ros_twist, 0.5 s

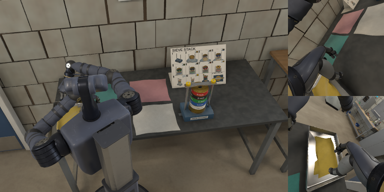R 597 -83 143, -1 2 -100, -41 91 3, 60, tips 15 9 124, 23 84 125, 6 84 125, -10 40 66, -21 39 60. L 414 -167 141, 1 -3 -100, -41 91 -3, 61, tips 15 -9 124, 24 -85 125, 6 -84 125, -10 -40 66, -22 -39 60. Base. Camera -699 284 1324, 57 -44 -69, -63 -77 -3

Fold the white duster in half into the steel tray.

right_twist: {linear: {x: 0.000, y: 0.001, z: 0.000}, angular: {x: 0.00, y: 0.00, z: 0.00}}
right_gripper: {position: 0.060}
right_thumb: {thumb_x: 0.000, thumb_y: 0.000, thumb_z: 0.000}
right_index: {index_x: 0.000, index_y: 0.000, index_z: 0.000}
right_middle: {middle_x: 0.000, middle_y: 0.000, middle_z: 0.000}
right_ring: {ring_x: 0.000, ring_y: 0.000, ring_z: 0.000}
right_little: {little_x: 0.000, little_y: 0.000, little_z: 0.000}
left_twist: {linear: {x: -0.001, y: 0.000, z: 0.000}, angular: {x: 0.00, y: 0.00, z: 0.00}}
left_gripper: {position: 0.061}
left_thumb: {thumb_x: 0.000, thumb_y: 0.000, thumb_z: 0.000}
left_index: {index_x: 0.000, index_y: 0.000, index_z: 0.000}
left_middle: {middle_x: 0.000, middle_y: 0.000, middle_z: 0.000}
left_ring: {ring_x: 0.000, ring_y: 0.000, ring_z: 0.000}
left_little: {little_x: 0.000, little_y: 0.000, little_z: 0.000}
cmd_vel: {linear: {x: 0.000, y: 0.000}, angular: {z: -0.206}}
